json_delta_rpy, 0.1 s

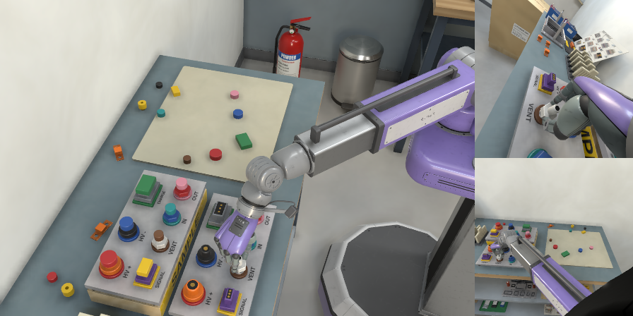R 459 609 64, 2 1 -100, 23 97 1, 9, tips 16 26 122, 16 67 123, 7 33 70, -8 29 64, -17 31 57. Base. Camera 230 1204 1086, 25 -64 -72, -93 -38 1

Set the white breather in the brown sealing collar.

{"arm": {"position": {"x": -0.2, "y": 0.7, "z": -2.4}, "grip": 0.00}}
